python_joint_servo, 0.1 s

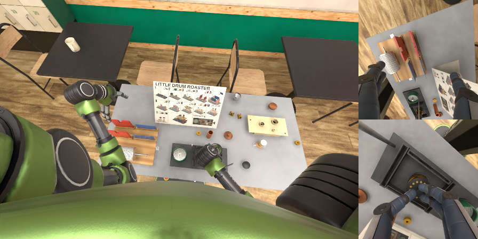R joints -41 -29 114 -40 -86 -86, 266 -152 78, 0 0 -100, -65 76 0, 5, tips 0 -12 144, 12 9 146, -12 10 147. L joints 31 -3 128 32 -98 138, 423 355 285, 0 0 -100, 92 -40 0, 126, tips 0 75 145, 12 -74 147, -12 -74 147. Torso joints 782. Base. Camera 91 6 957, 40 4 -91, 10 -100 0
right.servo_j([-0.718, -0.513, 1.991, -0.698, -1.506, -1.506])
right.gripper.move(0.005)
right.move_thumb(0.000, -0.012, 0.144)
right.move_index(0.012, 0.009, 0.146)
right.move_middle(-0.012, 0.010, 0.147)
left.servo_j([0.533, -0.044, 2.236, 0.557, -1.709, 2.416])
left.gripper.move(0.126)
left.move_thumb(0.000, 0.075, 0.145)
left.move_index(0.012, -0.074, 0.147)
left.move_middle(-0.012, -0.074, 0.147)
torso.move(0.782)
base.move(0.000, 0.000, 0.000)

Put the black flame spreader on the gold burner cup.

right.servo_j([-0.711, -0.512, 1.986, -0.699, -1.499, -1.509])
right.gripper.move(0.000)
right.move_thumb(0.000, -0.006, 0.142)
right.move_index(0.012, 0.003, 0.144)
right.move_middle(-0.012, 0.003, 0.144)
